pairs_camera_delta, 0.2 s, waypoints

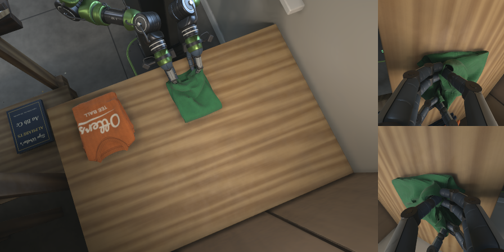R -61 -189 985, 28 53 80, -31 -74 60, 0, tips 0 -7 145, 12 6 146, -12 6 147. L 30 -233 994, 12 61 78, 42 68 -60, 0, tips 0 7 145, 12 -4 146, -12 -5 147. Base. Camera 973, 0 -19 -98

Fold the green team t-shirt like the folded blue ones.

R: position x=-2 y=-3 z=+1 grip=+1 thumb thumb_x=+0 thumb_y=+25 thumb_z=-15 index index_x=+0 index_y=-17 index_z=-9 middle middle_x=+0 middle_y=-20 middle_z=-10 | L: position x=-4 y=-6 z=+1 rotation rx=+0.0 ry=-0.1 rz=+0.0 thumb thumb_x=+0 thumb_y=-24 thumb_z=-14 index index_x=+0 index_y=+17 index_z=-9 middle middle_x=+0 middle_y=+21 middle_z=-10 | base forward=+0 left=+0 turn_left=+0.0
